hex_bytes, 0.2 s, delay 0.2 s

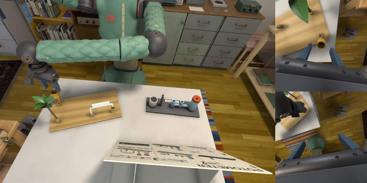R -488 312 627, 0 100 0, -99 0 14, 110. L -387 577 475, 0 100 0, -95 0 32, 60. Camera 713, 4 77 63, 100 -6 0

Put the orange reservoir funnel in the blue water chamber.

7FF8018008008008000008027FD8E07EA80C7E373C
